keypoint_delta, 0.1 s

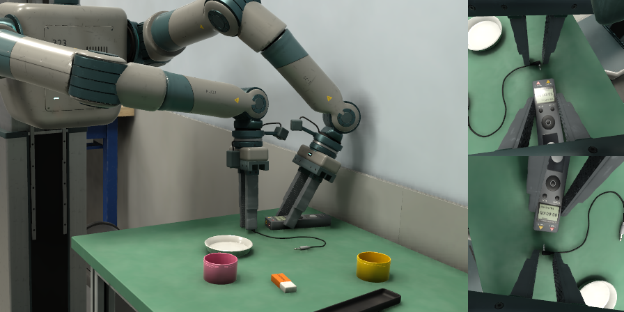R 50 448 1431, 5 99 -15, 31 -16 -94, 25. L 135 447 1468, -44 89 -14, -32 0 95, 39. Base. Camera 465, 1 21 98, 100 -4 0

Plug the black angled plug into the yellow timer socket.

R500498500498502507503499492 L500500500503501491497500509 B500500500
